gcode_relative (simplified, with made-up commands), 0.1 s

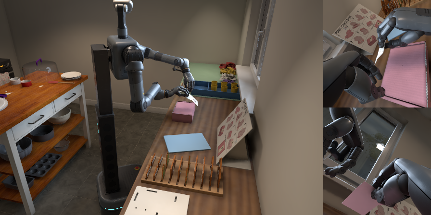R 489 -120 189, 81 -40 -43, 35 -26 90, 0, tips 17 41 123, 24 53 124, 6 55 124, -13 52 121. L 543 -18 183, 0 -2 -100, -15 99 -2, 16, tips 16 -31 124, 25 -63 124, 6 -63 125, -13 -40 67. Base. Camera -268 -1627 891, 31 84 -44, 94 -34 2

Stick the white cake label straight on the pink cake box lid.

T1 G91 G1 X-6.9 Y5.6 Z-10.8 A0.0 B-0.1 C-2.4 S0.0
T2 G91 G1 X4.4 Y-15.0 Z-8.4 A0.9 B0.3 C-3.3 S15.9
